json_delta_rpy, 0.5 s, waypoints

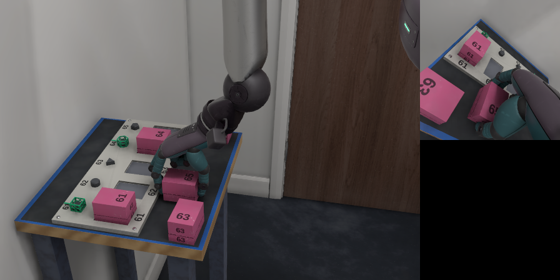R 490 70 15, 0 0 -100, 100 1 0, 55, tips 15 11 124, 24 81 125, 7 81 125, -10 40 60, -21 40 54. Base. Camera 260 761 572, 21 -82 -53, -97 -24 -1

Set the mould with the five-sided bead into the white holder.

{"arm": {"position": {"x": 53.1, "y": -107.1, "z": 54.0}, "rotation": {"roll": 2.8, "pitch": 0.0, "yaw": 0.0}, "grip": 0.42, "thumb": {"thumb_x": 0.6, "thumb_y": 13.8, "thumb_z": -1.0}, "index": {"index_x": -0.5, "index_y": -6.1, "index_z": -0.2}, "middle": {"middle_x": -0.2, "middle_y": -6.1, "middle_z": -1.0}, "ring": {"ring_x": -0.5, "ring_y": 1.4, "ring_z": -3.2}, "little": {"little_x": -0.1, "little_y": 1.4, "little_z": -2.6}}}
